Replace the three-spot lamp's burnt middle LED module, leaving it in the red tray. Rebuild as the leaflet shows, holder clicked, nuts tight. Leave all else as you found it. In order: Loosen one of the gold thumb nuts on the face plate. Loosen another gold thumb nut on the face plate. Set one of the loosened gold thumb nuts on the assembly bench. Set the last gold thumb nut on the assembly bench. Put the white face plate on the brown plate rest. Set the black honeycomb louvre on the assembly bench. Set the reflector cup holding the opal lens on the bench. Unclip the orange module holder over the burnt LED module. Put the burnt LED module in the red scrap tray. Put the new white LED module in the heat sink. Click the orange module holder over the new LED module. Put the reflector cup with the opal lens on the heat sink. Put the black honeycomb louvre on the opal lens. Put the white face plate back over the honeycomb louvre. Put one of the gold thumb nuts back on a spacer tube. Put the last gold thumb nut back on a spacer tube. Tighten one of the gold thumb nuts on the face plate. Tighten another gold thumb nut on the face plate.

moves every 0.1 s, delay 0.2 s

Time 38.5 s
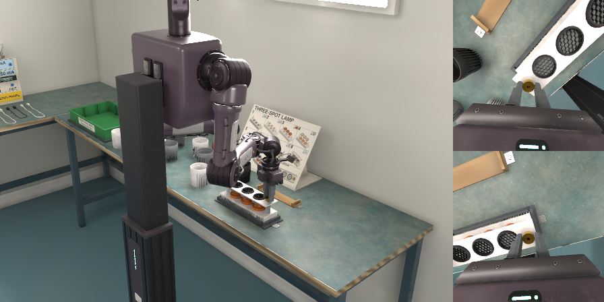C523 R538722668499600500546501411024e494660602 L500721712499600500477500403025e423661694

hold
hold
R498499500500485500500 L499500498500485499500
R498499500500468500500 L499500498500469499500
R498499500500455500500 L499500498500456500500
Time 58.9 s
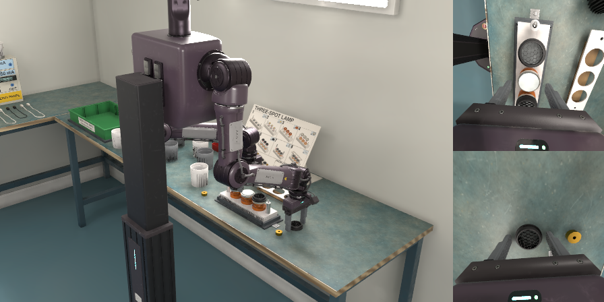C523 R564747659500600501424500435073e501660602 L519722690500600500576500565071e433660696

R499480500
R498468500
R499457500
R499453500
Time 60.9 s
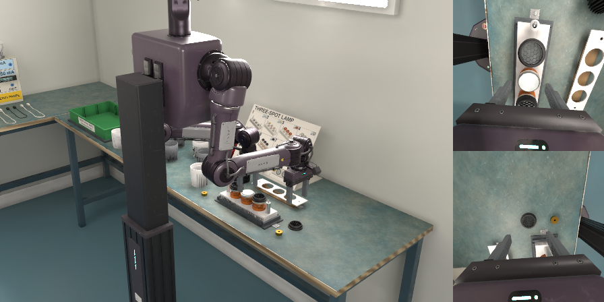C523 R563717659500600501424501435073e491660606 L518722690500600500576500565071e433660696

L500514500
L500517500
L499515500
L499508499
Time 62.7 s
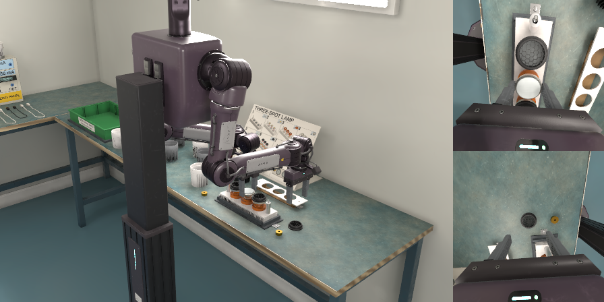C523 R563717659500600501424500435073e491660606 L519727690500600500576501565055e434660700

R483499510 L492478511
R472499518 L485483522
R463499525 L479488532
R458499528 L475494538
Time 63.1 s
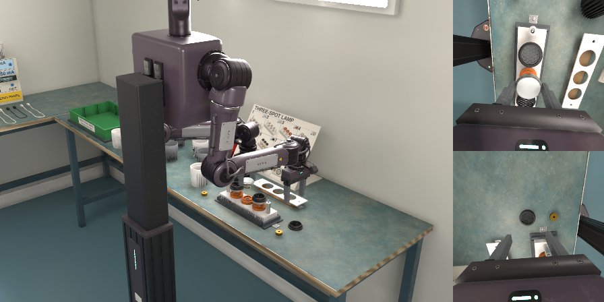C523 R560717662500600501424500435069e490660605 L517715692500600499576500565055e432660691

R458499528 L473498542
R458500528 L473499544
R458500528 L473500543
R458502528 L473501543
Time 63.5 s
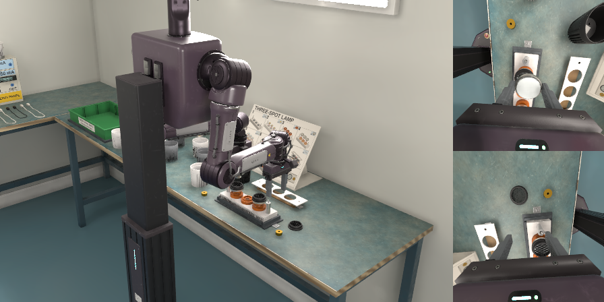C523 R543717673500600501424501435069e491660600 L507712708500600499576501565055e427660685

R460504526 L473503541
R468509521 L478507534
R477514515 L484512526
R487516508 L490519516
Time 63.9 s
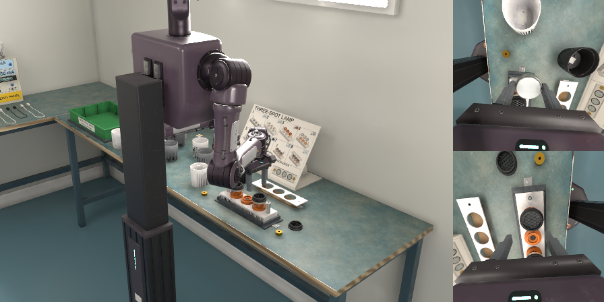C523 R525718686500600501424500435069e496660600 L496713728500600499576501565055e426660683

R495515502 L495526507
R498509500500500500500 L498535502
L499542499
L499541499500500499500
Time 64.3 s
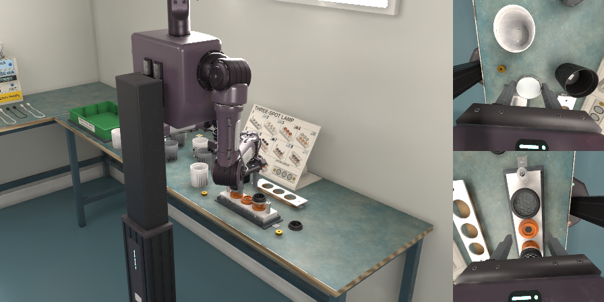C523 R519725690500600501424500435069e498660602 L491722736499600499576501565055e421660691

L499534499
L500522499
L500511498500500499516
L500504498
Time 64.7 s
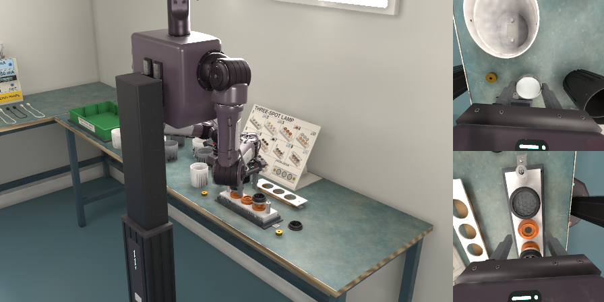C523 R518726691500600500424500435069e499660603 L491739736499600499576501565055e415659706

hold
hold
hold
hold
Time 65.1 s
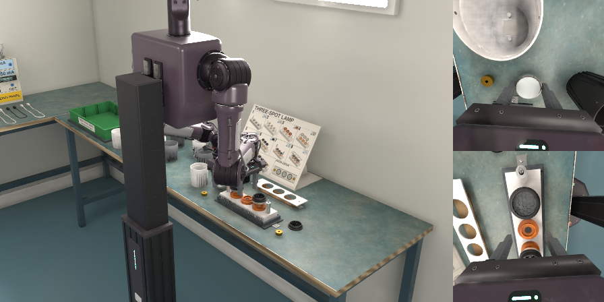C523 R518726691500600500424500435069e499660603 L491742736500600500576500565055e414659708

L500498499
L500491499
L500483499
L500472498
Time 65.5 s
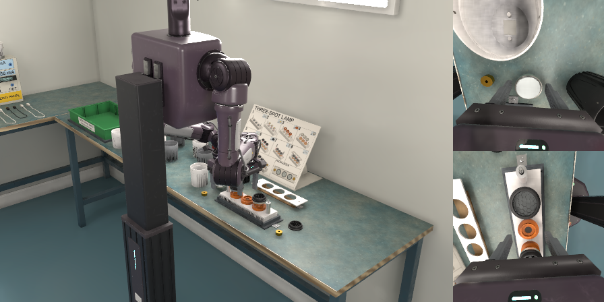C523 R518726691500600500424500435069e499660603 L491742736500600499576500565071e414659708

L500463499
L500460499
L499462499
L499471499
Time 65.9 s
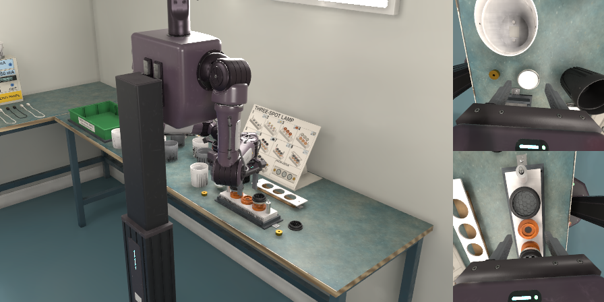C523 R518726691500600500424500435069e499660603 L491731736501600499576500565071e416660700

L499481499
L499490499
hold
hold
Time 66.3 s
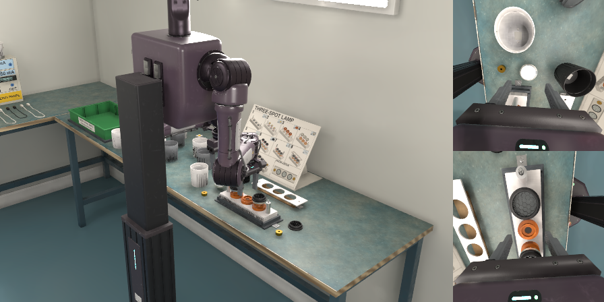C523 R518726690500600500424500435069e499660603 L491718736501600499576500565071e425660687

hold
hold
hold
R500500498 L501499499
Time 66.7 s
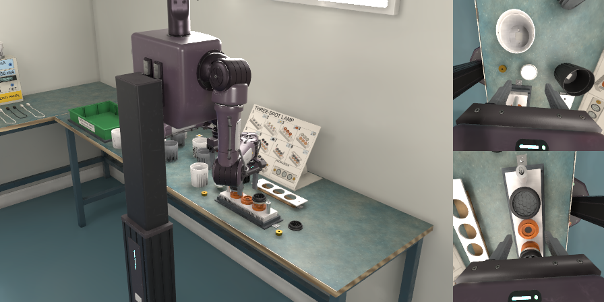C523 R518726691500600500424500435069e499660603 L491717736500600499576500565071e425660686

hold
R500499498
hold
hold
hold
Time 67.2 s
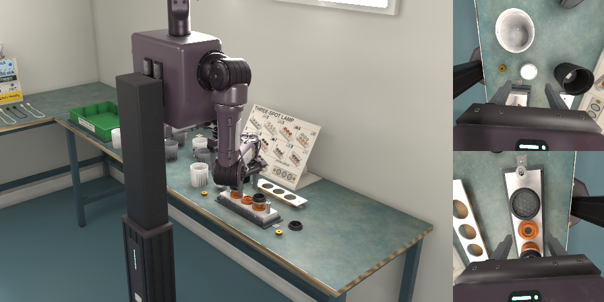C523 R519726690500600500424500435069e499660602 L491717736500600499576500565071e425660686

R500506500
R500513500
R500518499
R500520500
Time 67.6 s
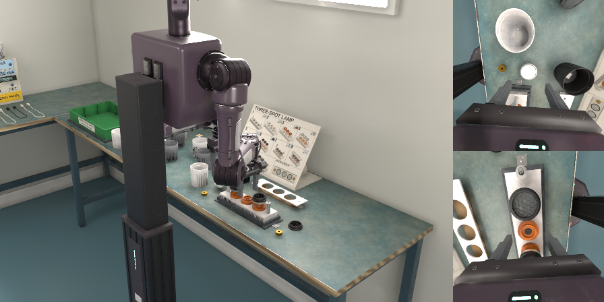C523 R519727690500600500424500435069e499660603 L491717736500600499576500565071e425660686

R500517500
R500512499
hold
hold
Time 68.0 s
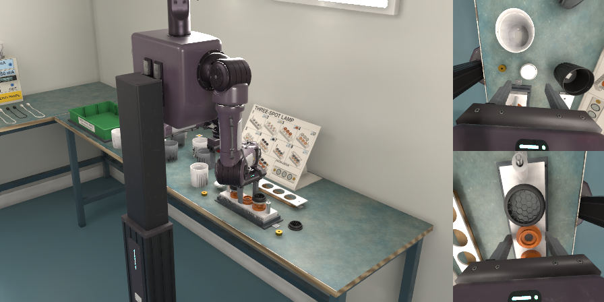C523 R519735690500600500424500435069e501661604 L491717736500600499576500565071e425660686

hold
R499500499500500500475
hold
hold
hold
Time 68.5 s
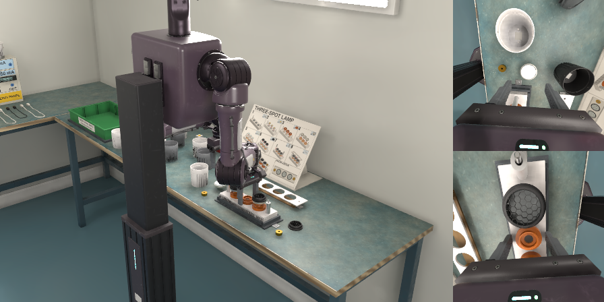C523 R519736690500600500424500435069e501661604 L491717736500600499576500565071e425660686

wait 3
R500498499
R500497499
R500496500
R500495500
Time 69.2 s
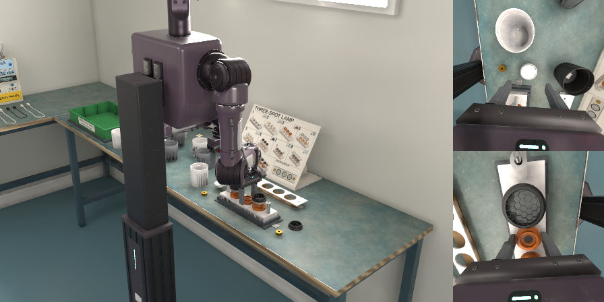C523 R519736690500600500424500435053e501661604 L491717736500600499576500565071e425660686

hold
hold
hold
R499492499
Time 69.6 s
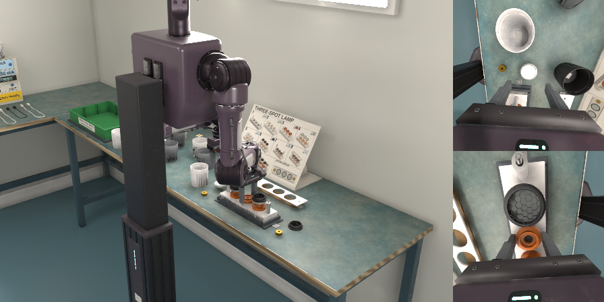C523 R519735690500600500424500435053e501661604 L491717736500600499576500565071e425660686

R499483498
R499474498
R500469498 L500499497501500500473
R504471494 L505499491
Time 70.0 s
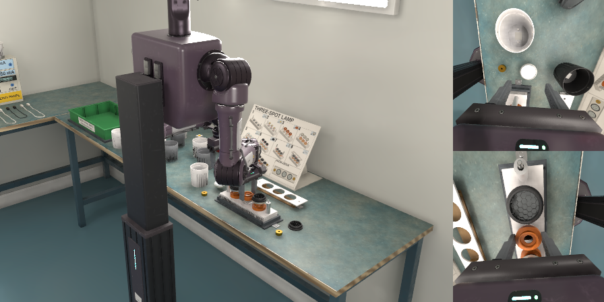C523 R519730690500600500424500435053e500661603 L491717736500600499576500565071e425660686

R508477486 L510499483500500500500
R516484475 L517499471
R523490465 L523499461
R527495458 L525500456
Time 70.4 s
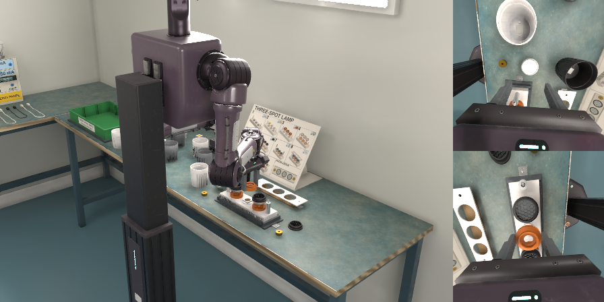C523 R521719686500600501424500435053e496660600 L494717731500600500576500565061e424660687

R528499456 L526499456
R529500456 L527499456
R529499457 L526500456
R528500457 L525503458
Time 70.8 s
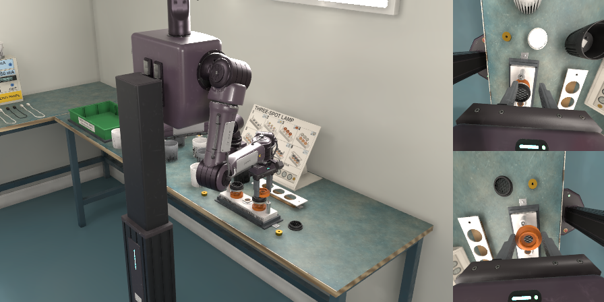C523 R534717668500600501424500435053e488658592 L506717712500600500576500565044e424660690

R526500460 L523506461
R520499469 L517511470
R513499479 L511516480
R505500490 L505518491
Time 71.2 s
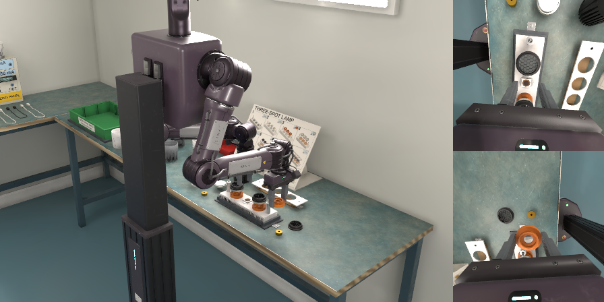C523 R546717650500600501424500435053e477656593 L517719694500600500576500565044e430661694

R500499498 L501516497
R499499500 L499509500
L498503500
hold
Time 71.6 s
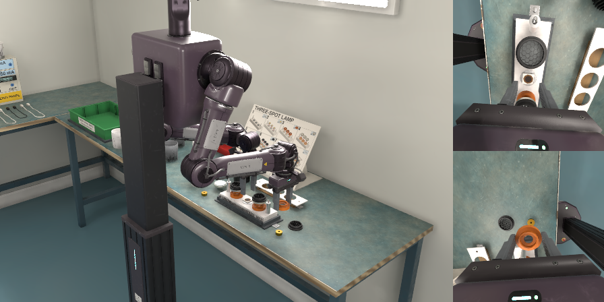C523 R548717646500600500424500435053e475655595 L519727690500600500576500565044e434660700

hold
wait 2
R499499501
R499499502
L498499500
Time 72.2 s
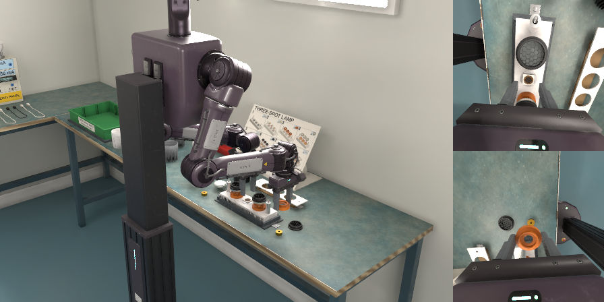C523 R548717646500600500424500435053e475655595 L519727690500600500576500565044e434660700

hold
hold
hold
L500509500
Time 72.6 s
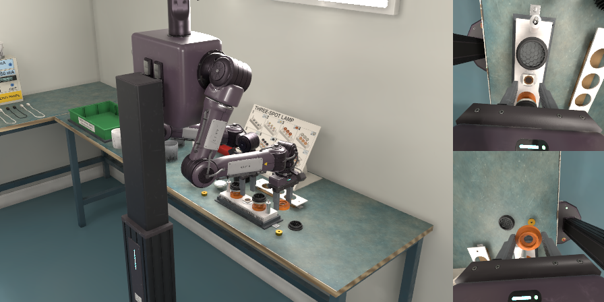C523 R548717647500600500424500435053e476656595 L519727690500600500576500565044e433660700

L500518500
L499520501
L498517501
L498510500
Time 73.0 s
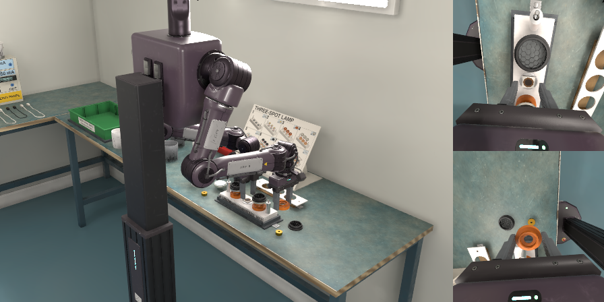C523 R548717646500600500424500435053e476656595 L519732690500600500576500565044e434660702

hold
hold
L499499500500501500477
hold
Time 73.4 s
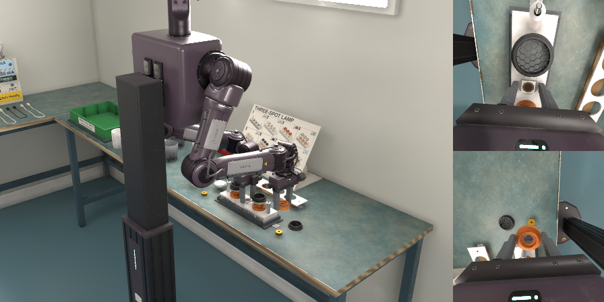C523 R548717647500600500424500435053e476656595 L519736690500600500576500565044e435660705

hold
hold
hold
hold
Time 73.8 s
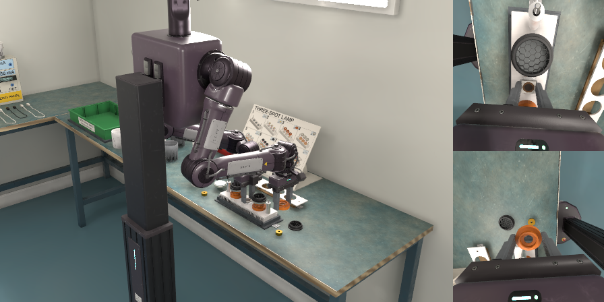C523 R548717647500600500424500435053e476656595 L519736690500600500576500565029e435660705

L499498499
L500493499
L500487499
L499477500
L499469500
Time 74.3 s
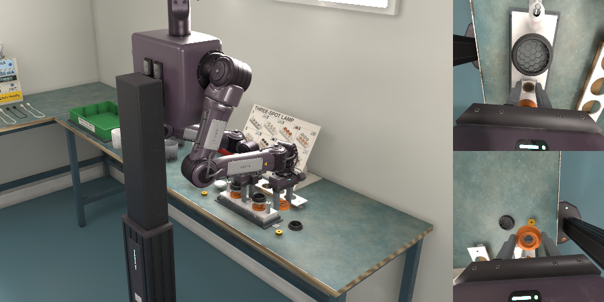C523 R548717647500600500424500435053e476656595 L519735690500600500576500565029e435660704

L499471504500499500500
L499477510500498500500
L501482521500497500500
L504487532500497500500
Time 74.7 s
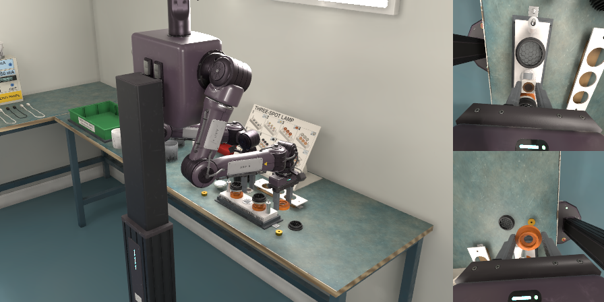C523 R548717646500600500424500435053e476656595 L519723691500600500576500565029e433660698

L504493541500496501500
L505497547501495500500
L506498549501495500500
L505499549500495500500
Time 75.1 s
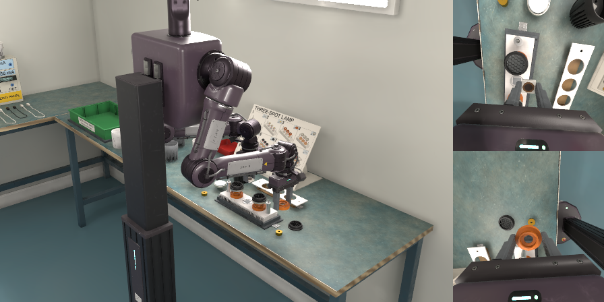C523 R548717646500600500424500435053e476656595 L521718704500600499572501569029e436660695

L505499549500495499500
L505499549501495499500
L505499547501495500500
L505499543500496500500
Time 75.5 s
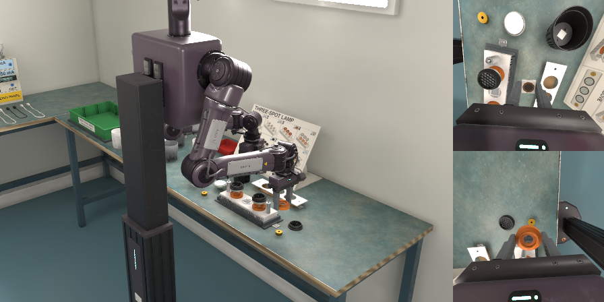C523 R548717647500600500424500435053e476656595 L524717726500600499567501574029e442659701

L504499533500497500500
L502498522501497500500
L500498510
L499499502
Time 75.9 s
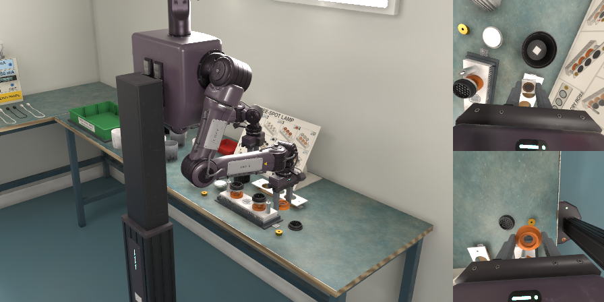C523 R548717647500600500424500435053e476656595 L526718744500600499562501578029e449656710

hold
hold
hold
B500505500
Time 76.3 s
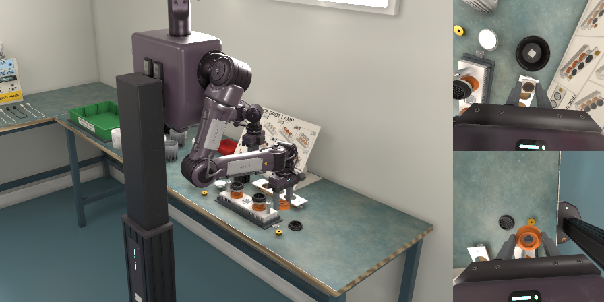C523 R548717647500600500424500435053e476655595 L527717747500600500561500579029e449656711

B500513500
B500523500
B499532500
B499540500
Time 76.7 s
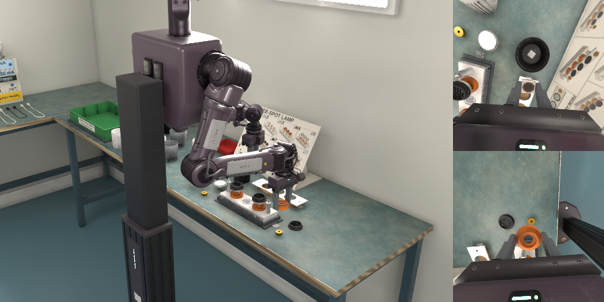C523 R547717648500600501424500435053e474656597 L526717748499600500561500579029e448656713

B499547501
B499553501
B499558500
B500561500
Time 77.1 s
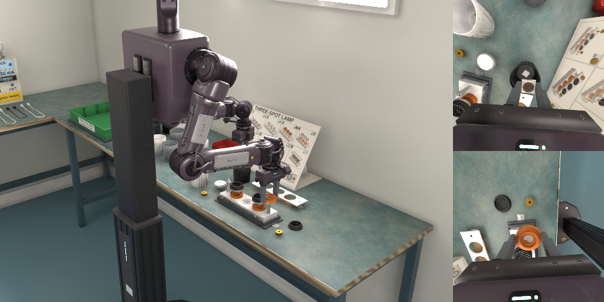C523 R536717661500600500424500435053e463655609 L514717762500600500561500579029e436656726

B500562500
B499563500
B499562500
B499561501
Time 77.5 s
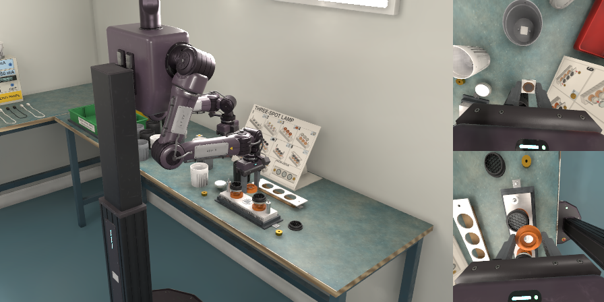C523 R518717681500600500424500435053e446656630 L497717782500600500561500579029e419656746

B499556501
B499551500
R500500498 B500545500
B500538500
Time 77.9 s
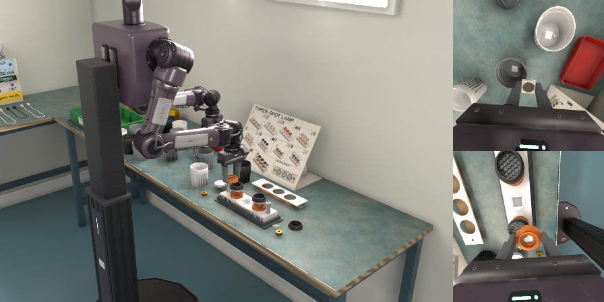C523 R500717702500600500424500435053e428656650 L479717802500600500561500579029e401656766

B500529500
B499520500
B499511500
B502504500
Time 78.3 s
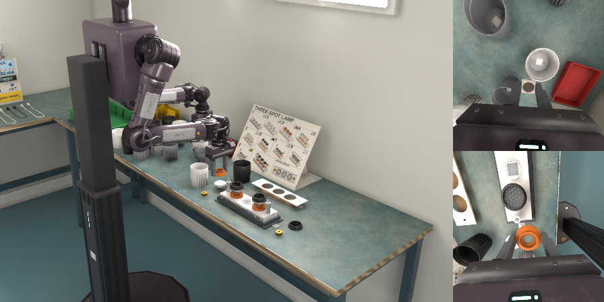C523 R489717715500600500424500435053e417655663 L467718816500600500561500579029e390656779

B510500500
B520499500
B531500500
B539501500
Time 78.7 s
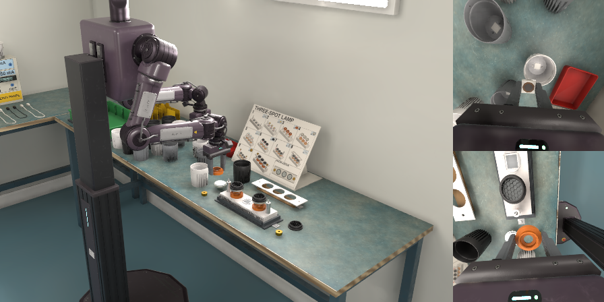C523 R488717717500600501424501435053e416655666 L466717818500600500561500579029e390656782

B545501500
B547501500
B546501499
B542500499
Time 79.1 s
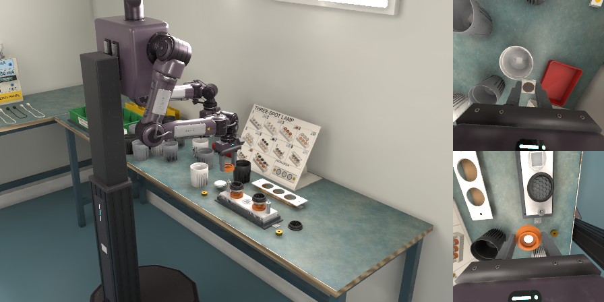C523 R499717726500600500424500435053e429656677 L477717827500600500561500579029e402655793

B536500500
B528500500
B518501500
B508500500
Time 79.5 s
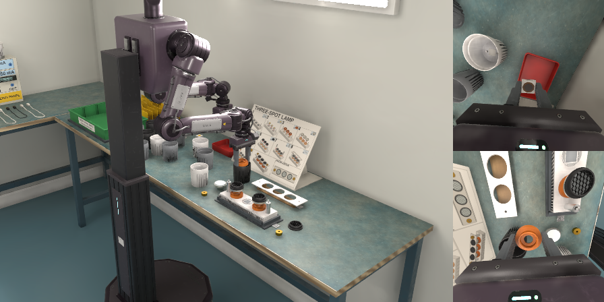C523 R516717741500600500424500435053e443655689 L494718841499600500561500579029e416656805

L497498499500500499500
hold
hold
hold
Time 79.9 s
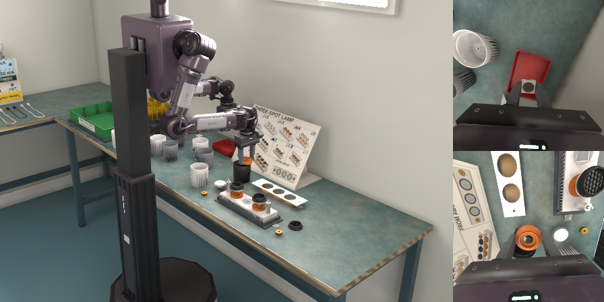C523 R519717744500600500424500435053e446655692 L498717844500600500561500579029e419656808

hold
hold
hold
hold
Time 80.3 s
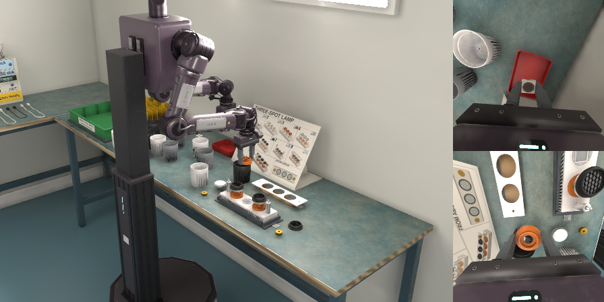C523 R519717744500600500424500435053e447656692 L497717844500600500561500579029e420656808

hold
L502502496
L505508494
L503518496
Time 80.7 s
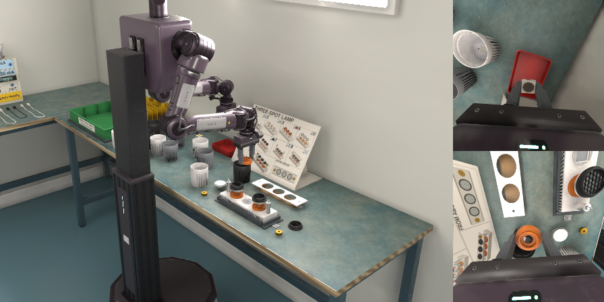C523 R519717743500600500424500435053e446655692 L497717844500600500561500579029e420656808

L500528499
L499536499
L499539500
L499536500
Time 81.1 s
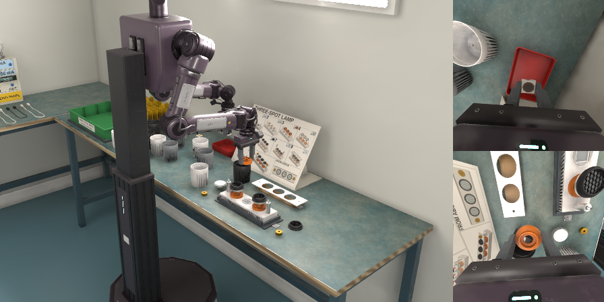C523 R519717744500600500424500435053e447656692 L499725842500600500561500579029e420655812

L499531500
L499521499
L499511499500500499510
L499504499500500500509
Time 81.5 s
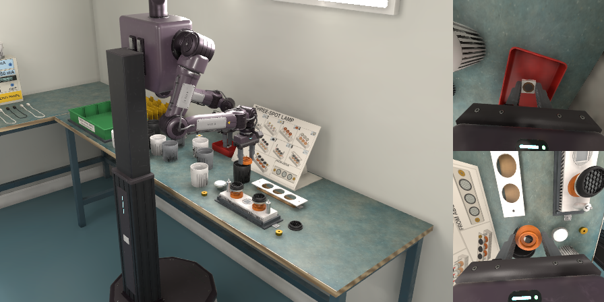C523 R519717744500600500424500435053e447655692 L499740843500600500561501579029e422652817

hold
hold
hold
hold
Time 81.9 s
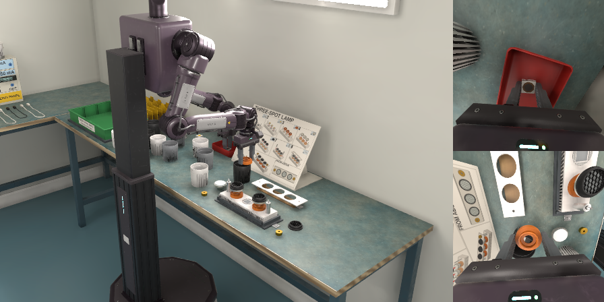C523 R519717743500600500424500435053e446655692 L499745843500600500561500579029e423652817

L500497499
L500488499
L499477499
L499464499
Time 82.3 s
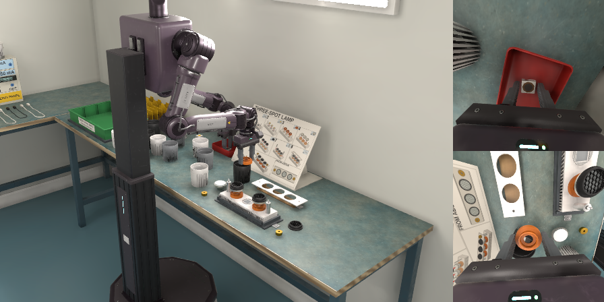C523 R519717744500600500424500435053e447655692 L499745843500600500561500579038e423652817

L498455500500500500506
L497457502
L495466504500501500500
L488475512500502500500
